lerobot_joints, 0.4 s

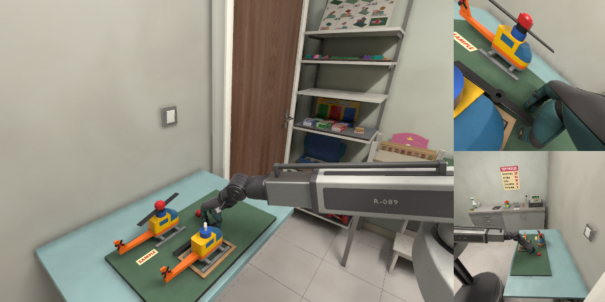R joints -2 76 102 -13 -41 21, 726 12 32, 0 0 -100, 98 -21 0, 33, tips 15 22 122, 24 70 123, 6 71 123, -8 32 78, -18 32 70. Torso joints 710. Base. Camera 351 610 613, 43 -82 -37, -88 -47 2
{"j1.pos": -2.1, "j2.pos": 76.3, "j3.pos": 102.4, "j4.pos": -13.0, "j5.pos": -41.1, "j6.pos": 21.4, "grip.pos": 36, "thumb_x.pos": 15.2, "thumb_y.pos": 22.3, "thumb_z.pos": 122.0, "index_x.pos": 23.9, "index_y.pos": 70.2, "index_z.pos": 123.1, "middle_x.pos": 6.2, "middle_y.pos": 70.6, "middle_z.pos": 123.2, "ring_x.pos": -8.5, "ring_y.pos": 31.6, "ring_z.pos": 78.0, "little_x.pos": -18.3, "little_y.pos": 32.2, "little_z.pos": 70.0, "t1.pos": 709.8, "forward.pos": 0.0, "left.pos": 0.0, "turn_left.pos": 0.0}

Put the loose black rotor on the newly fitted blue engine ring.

{"j1.pos": -2.0, "j2.pos": 76.3, "j3.pos": 103.2, "j4.pos": -13.0, "j5.pos": -41.1, "j6.pos": 21.4, "grip.pos": 32, "thumb_x.pos": 15.2, "thumb_y.pos": 26.1, "thumb_z.pos": 121.9, "index_x.pos": 23.7, "index_y.pos": 68.2, "index_z.pos": 123.1, "middle_x.pos": 6.2, "middle_y.pos": 69.2, "middle_z.pos": 122.5, "ring_x.pos": -8.6, "ring_y.pos": 30.8, "ring_z.pos": 77.1, "little_x.pos": -18.1, "little_y.pos": 32.0, "little_z.pos": 69.9, "t1.pos": 709.8, "forward.pos": 0.1, "left.pos": 0.0, "turn_left.pos": 0.0}
